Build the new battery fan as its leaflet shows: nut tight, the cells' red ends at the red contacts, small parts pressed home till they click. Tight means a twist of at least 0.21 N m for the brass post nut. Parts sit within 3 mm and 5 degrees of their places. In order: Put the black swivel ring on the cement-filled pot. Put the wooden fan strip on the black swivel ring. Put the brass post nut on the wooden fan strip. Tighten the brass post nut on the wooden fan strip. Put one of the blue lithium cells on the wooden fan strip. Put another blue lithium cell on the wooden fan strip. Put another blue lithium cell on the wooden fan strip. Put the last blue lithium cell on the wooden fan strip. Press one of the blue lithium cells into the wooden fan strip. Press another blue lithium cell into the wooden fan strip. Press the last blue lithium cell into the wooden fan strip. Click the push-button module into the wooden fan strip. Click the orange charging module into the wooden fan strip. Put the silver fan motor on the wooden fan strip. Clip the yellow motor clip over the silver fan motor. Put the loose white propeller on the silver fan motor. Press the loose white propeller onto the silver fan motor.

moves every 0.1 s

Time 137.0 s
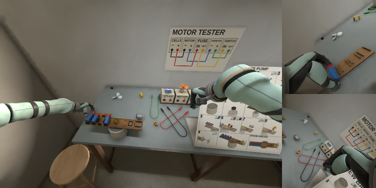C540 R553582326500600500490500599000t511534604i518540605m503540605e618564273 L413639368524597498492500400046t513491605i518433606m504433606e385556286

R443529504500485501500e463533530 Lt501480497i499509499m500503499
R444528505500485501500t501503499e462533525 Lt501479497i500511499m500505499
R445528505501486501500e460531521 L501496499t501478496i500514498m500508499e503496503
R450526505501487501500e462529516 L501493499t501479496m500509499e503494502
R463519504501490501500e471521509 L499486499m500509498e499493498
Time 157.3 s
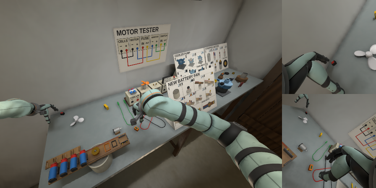C540 R497603329500600500454500589039t513513604i518565605m503565605e577584294 L363626352500600501519500402081t513510603i518413605m503410605e375541268

L500502503500501500500
L499506508500503500500
L497510513500505501500
L497513516500506501500
L497515515500505500500
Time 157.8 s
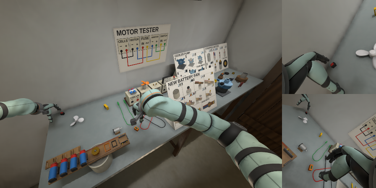C540 R497603329500600500454500589039t513513604i518565605m503565605e577584294 L362631358500600500512500401081t513510603i518413605m503410605e377548273

L498514511500504500500
L499513505
L500511500501501501500
L501510499
L501509498
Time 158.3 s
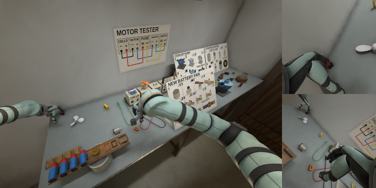C540 R497603329500600500454500589039t513513604i518565605m503565605e577584294 L361639361500600500508500400081t513510603i518413605m503410605e378558277

L501505497
L502501496
L502499494
L502498491
L502497489
